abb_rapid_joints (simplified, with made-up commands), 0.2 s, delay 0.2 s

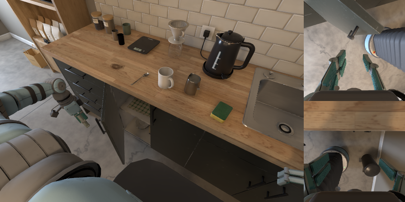R joints 31 24 82 22 -114 -3, 429 -354 900, 0 0 -100, 0 -100 0, 120. L joints -23 75 75 94 -67 -38, 239 535 860, 2 -20 -98, -30 -94 18, 46. Torso joints 406. Camera 86 41 1482, 55 34 -76, 53 -85 0
T_ROB_R: MoveAbsJ [30.8,23.8,82.5,22.4,-113.9,-3.3], v10, fine, tool0;
T_ROB_R: g_MoveTo 119.9;
T_ROB_L: MoveAbsJ [-22.8,75.1,75.0,94.2,-66.7,-38.4], v10, fine, tool0;
T_ROB_L: g_MoveTo 46.1;
Set_torso [405.8];

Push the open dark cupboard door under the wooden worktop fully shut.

T_ROB_R: MoveAbsJ [30.8,23.8,82.4,22.2,-113.8,-3.4], v10, fine, tool0;
T_ROB_L: MoveAbsJ [-23.6,63.5,61.8,103.7,-50.3,-66.6], v300, fine, tool0;
